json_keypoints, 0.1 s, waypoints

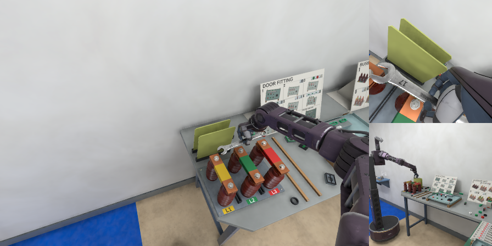R 517 -317 210, -33 1 -94, 94 8 -33, 5, tips 14 26 91, 15 49 90, 5 38 53, -9 36 48, -18 32 46. Base. Head -9 49. Camera 129 -15 821, 65 -10 -75, -15 -99 0
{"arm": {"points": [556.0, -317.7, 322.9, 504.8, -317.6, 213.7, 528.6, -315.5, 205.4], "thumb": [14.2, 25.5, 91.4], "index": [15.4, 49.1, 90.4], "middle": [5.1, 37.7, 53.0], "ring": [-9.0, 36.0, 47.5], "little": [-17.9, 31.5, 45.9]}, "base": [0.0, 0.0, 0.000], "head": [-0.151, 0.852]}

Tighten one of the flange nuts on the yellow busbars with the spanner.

{"arm": {"points": [562.6, -310.6, 300.8, 514.3, -314.5, 190.6, 532.9, -311.4, 184.1], "thumb": [15.5, 35.1, 85.6], "index": [16.6, 42.1, 87.5], "middle": [5.1, 36.7, 54.5], "ring": [-8.7, 35.7, 47.1], "little": [-17.4, 31.5, 46.1]}, "base": [0.2, 0.6, -0.001], "head": [-0.148, 0.852]}
